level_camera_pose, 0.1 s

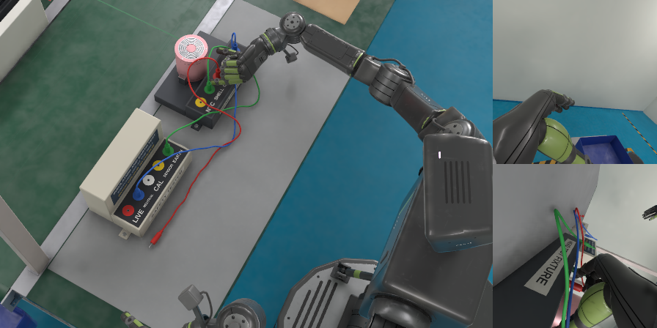R -25 1471 963, -94 32 14, -15 0 -99, 61, tips 16 -11 123, 16 87 128, 6 43 74, -10 40 65, -21 39 59. L -177 1080 182, -80 51 31, 41 9 91, 96, tips 15 12 123, 21 -106 124, 4 -106 125, -13 -107 122, -28 -104 102. Base. Camera 1546, 3 90 43, 100 -3 0
R494868491406532514485500401061t500500500i500500500m500500500r500500500l500500500 L456770295420551531541509591096t500500500i500500500m500500500r500500500l500500500 B500500500

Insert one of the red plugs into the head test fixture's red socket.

R493868489406532513486499401080t499495498i501534487l500501499 L456770295420551532541508591096
